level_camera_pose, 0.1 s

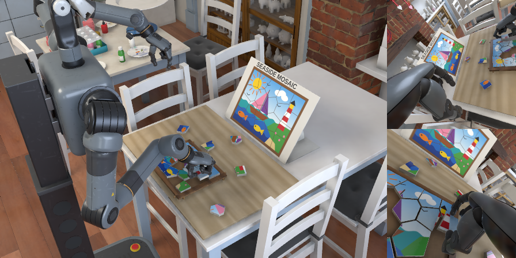R -29 1127 1236, 2 100 1, 94 -2 35, 20, tips 17 21 108, 26 70 109, 6 45 64, -14 43 56. L -184 885 1684, 0 100 0, -96 0 29, 30, tips 16 -15 124, 26 -78 125, 6 -44 75, -13 -40 66. Base. Camera 1903, -3 59 80, 100 6 0
R493782559502600501594498535020t500500500i500500500m500500500r500500500 L454721671500600500404500529030t500500500i500500500m500500500r500500500 B500500500

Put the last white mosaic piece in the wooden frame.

R492782559502600501593498536005t501506498i499492497
